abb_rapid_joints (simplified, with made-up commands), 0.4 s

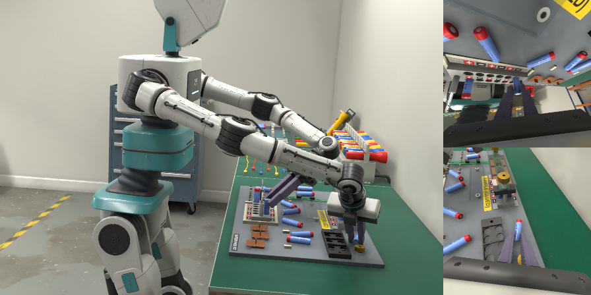R joints 73 24 -87 30 125 -64 -82, 662 -190 31, 18 59 -79, 96 -29 0, 17. L joints 77 3 -103 43 140 -89 67, 409 -55 73, -65 -44 -62, 57 -82 0, 21. Torso joints 378. Base. Camera 495 -1704 554, -14 97 -19, 99 16 5
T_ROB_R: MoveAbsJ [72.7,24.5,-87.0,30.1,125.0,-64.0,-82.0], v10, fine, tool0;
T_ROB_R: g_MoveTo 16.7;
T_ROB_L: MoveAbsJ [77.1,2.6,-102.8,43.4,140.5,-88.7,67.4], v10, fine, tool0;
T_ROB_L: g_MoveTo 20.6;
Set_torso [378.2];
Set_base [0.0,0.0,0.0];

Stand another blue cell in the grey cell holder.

T_ROB_R: MoveAbsJ [76.7,23.7,-90.3,31.3,122.4,-67.4,-65.1], v50, fine, tool0;
T_ROB_R: g_MoveTo 0.0;
T_ROB_L: MoveAbsJ [80.9,7.9,-101.0,51.7,140.0,-89.7,70.3], v150, fine, tool0;
T_ROB_L: g_MoveTo 23.6;
